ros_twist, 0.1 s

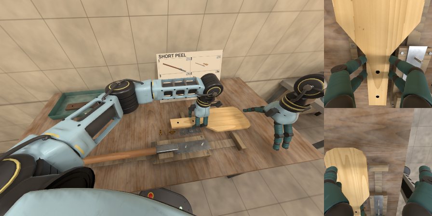R 480 -307 960, 0 0 -100, -91 -42 0, 112, tips 19 -87 118, 19 88 118, -19 88 118, -19 -88 118. L 478 -48 899, 1 1 -100, -90 -43 -1, 44, tips 19 30 130, 19 -30 131, -19 -30 131, -19 30 131. Base. Head 17 49. Camera 129 21 1358, 63 20 -75, 30 -96 0

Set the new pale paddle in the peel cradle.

right_twist: {linear: {x: 0.000, y: 0.000, z: 0.000}, angular: {x: 0.00, y: 0.00, z: 0.00}}
right_gripper: {position: 0.112}
right_thumb: {thumb_x: 0.000, thumb_y: 0.000, thumb_z: 0.000}
right_index: {index_x: 0.000, index_y: 0.000, index_z: 0.000}
right_middle: {middle_x: 0.000, middle_y: 0.000, middle_z: 0.000}
right_ring: {ring_x: 0.000, ring_y: 0.000, ring_z: 0.000}
left_twist: {linear: {x: -0.004, y: 0.001, z: -0.003}, angular: {x: 0.00, y: 0.00, z: 0.00}}
left_gripper: {position: 0.029}
left_thumb: {thumb_x: 0.000, thumb_y: 0.000, thumb_z: 0.000}
left_index: {index_x: 0.000, index_y: 0.000, index_z: 0.000}
left_middle: {middle_x: 0.000, middle_y: 0.000, middle_z: 0.000}
left_ring: {ring_x: 0.000, ring_y: 0.000, ring_z: 0.000}
cmd_vel: {linear: {x: 0.000, y: 0.000}, angular: {z: 0.00}}
head: {pan: 0.00, tilt: 0.00}
